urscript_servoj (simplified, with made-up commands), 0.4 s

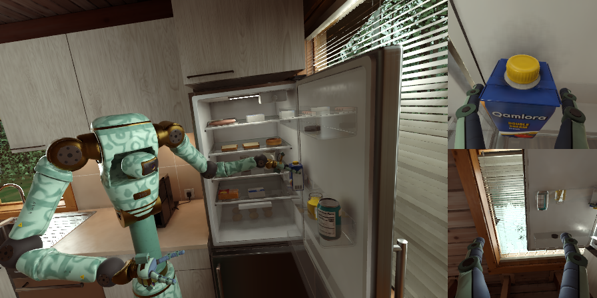R joints 0 38 -44 106 18 12 -81, 340 -34 1279, 69 73 0, -73 69 0, 83, tips 0 -50 96, 0 49 97. L joints -10 37 46 79 28 -29 94, 291 644 1326, 66 67 -35, 71 -70 0, 83, tips 0 49 97, 0 -49 97. Torso joints 810. Camera 791 -221 1661, -74 64 -20, 67 73 -12
right: servoj([0.0052, 0.6692, -0.7653, 1.8447, 0.3161, 0.2036, -1.4126])
right: rq_move(0)
right: set_thumb([0.000, -0.050, 0.096])
right: set_index([0.000, 0.049, 0.097])
left: servoj([-0.1687, 0.6385, 0.8043, 1.3833, 0.4971, -0.5099, 1.6424])
left: rq_move(0)
left: set_thumb([0.000, 0.049, 0.097])
left: set_index([0.000, -0.049, 0.097])
set_torso([0.810])

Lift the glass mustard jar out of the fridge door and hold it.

right: servoj([0.0039, 0.6697, -0.7646, 1.8455, 0.3161, 0.2041, -1.4129])
left: servoj([-0.2772, 0.5282, 0.9018, 1.6377, 0.4618, -0.6259, 1.6766])
left: set_thumb([0.000, 0.050, 0.097])
